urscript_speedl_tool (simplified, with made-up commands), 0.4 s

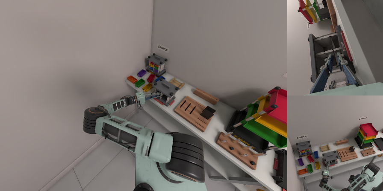R 120 620 511, 96 0 28, 0 100 1, 18. Base. Camera 648, 0 78 63, 100 0 0

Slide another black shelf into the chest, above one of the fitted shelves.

speedl(in_tool([0.073, -0.012, -0.084, -0.10, 0.00, -0.05]), a=5)
rq_move(222)
set_base([0.000, 0.000, 0.000])
